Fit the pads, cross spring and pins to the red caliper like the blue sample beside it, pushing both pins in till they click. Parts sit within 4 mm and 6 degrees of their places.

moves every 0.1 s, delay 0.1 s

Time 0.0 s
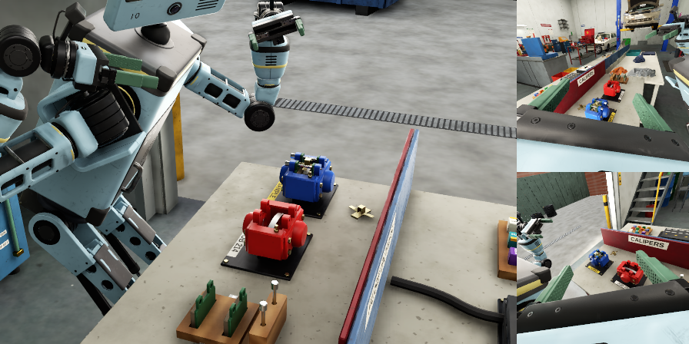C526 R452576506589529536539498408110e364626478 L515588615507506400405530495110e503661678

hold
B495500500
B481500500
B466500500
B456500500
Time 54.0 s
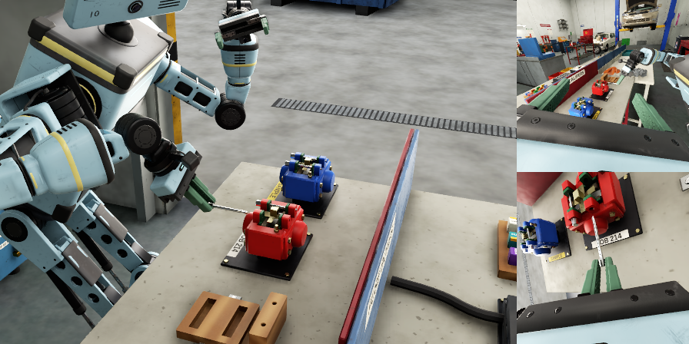C526 R477646507556581518467542415011e380615462 L492588619507506400405530495110e481661681

R504500498500501498500
R508501497499502497500
R511501496
R514500495500501500500
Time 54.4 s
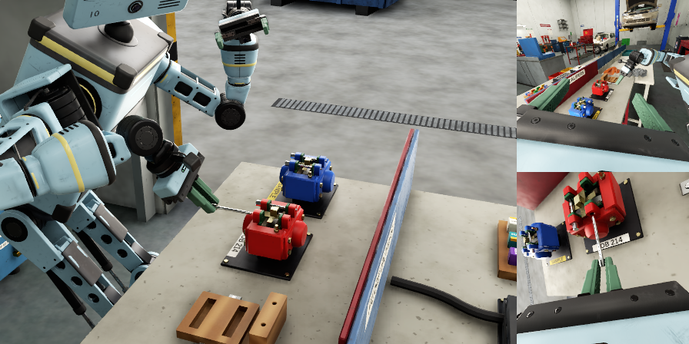C526 R480647506559579517467542416011e380614462 L492588619507506400405530495110e481661681

R518500493
R521500492
R518500493
R513500495
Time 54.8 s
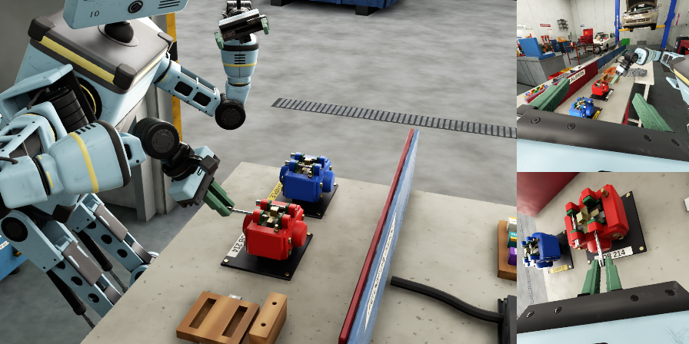C526 R488647503558580517466542416011e387612461 L492588619507506400405530495110e481661681

R509499496
hold
hold
R503500498499501499510
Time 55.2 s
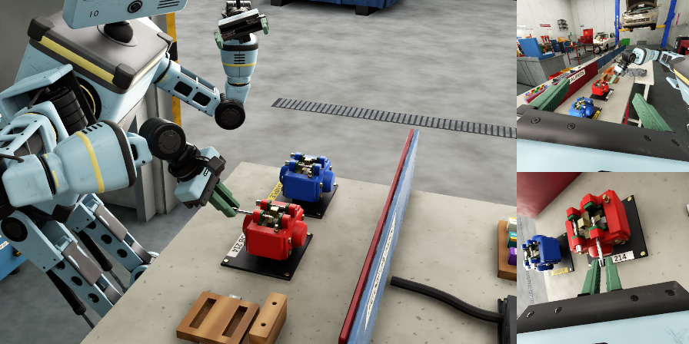C526 R490647503558580517466542416011e390611461 L492588619507506400405530495110e481661681

R504500498499501499508
hold
hold
R495500502500499500500
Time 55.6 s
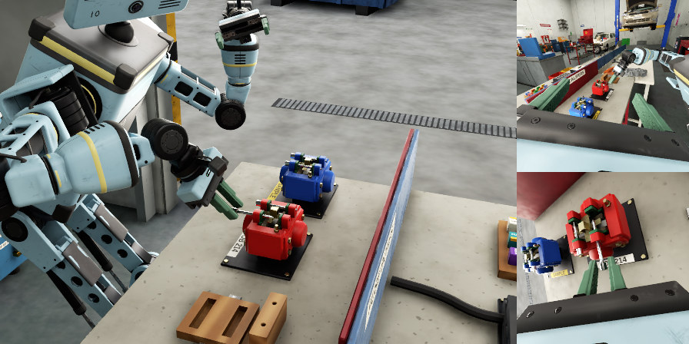C526 R491647502559579516466542416019e390611460 L492588619507506400405530495110e481661681

R488500504501499501500
R485500506501499501500
R485501506500498501500
R490501504
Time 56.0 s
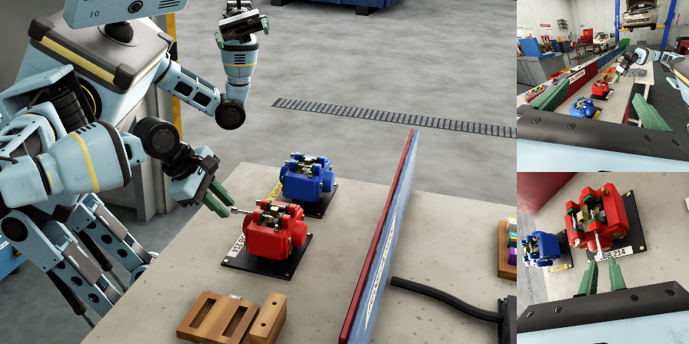C526 R486647504558580518467542416019e387612461 L492588619507506400405530495110e481661681

R496501502
hold
hold
R500500500501500501481
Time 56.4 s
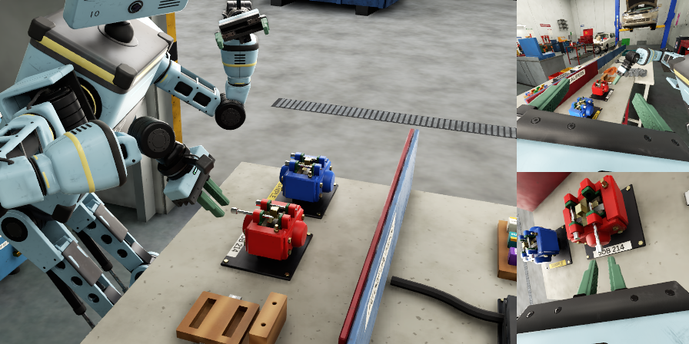C526 R484647505557580518468542415019e385612461 L492588619507506400405530495110e481661681

hold
R500500500500500500500
hold
R503500499
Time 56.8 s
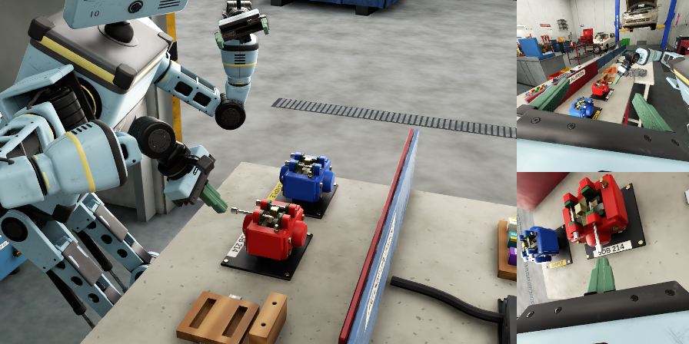C526 R484647505556580518467542415000e385612461 L492588619507506400405530495110e481661681

R509500496
R514500495
R516500494
R521499491
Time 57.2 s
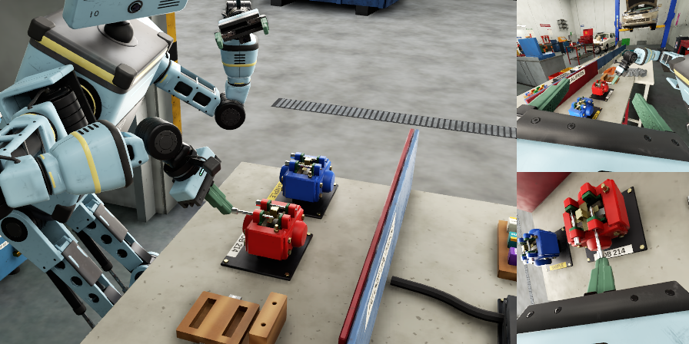C526 R487647504555581519467542415000e388611461 L492588619507506400405530495110e481661681

R523500491
R522500491
R519499492
R514499494
